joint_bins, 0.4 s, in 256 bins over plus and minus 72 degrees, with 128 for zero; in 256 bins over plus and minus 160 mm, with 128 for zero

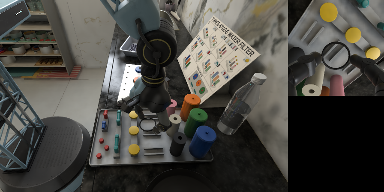R joints 39 51 17 98 -22 35 -135, 680 -302 93, -1 2 -100, -58 81 2, 51, tips 0 -38 176, 30 121 160, 0 36 178, -30 121 160. Torso joints 625. Base. Camera 618 -618 516, 9 72 -69, 99 -10 3

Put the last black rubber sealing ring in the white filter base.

113 122 123 141 134 119 156 79 128 129 128 128 129 127 128 127 128 128 129 127 128 128 128 128
